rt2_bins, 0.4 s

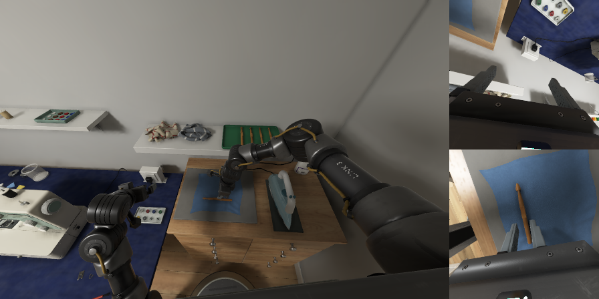R 511 -18 940, 4 25 -97, 99 -15 0, 25. L 467 308 1108, 69 15 -71, -21 98 1, 110. Base. Head -5 45. Camera 131 -7 1643, 70 -6 -71, -9 -100 0

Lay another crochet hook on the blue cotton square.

0 128 128 129 128 128 128 198 128 128 128 128 128 128 0 128 128 128 128 128
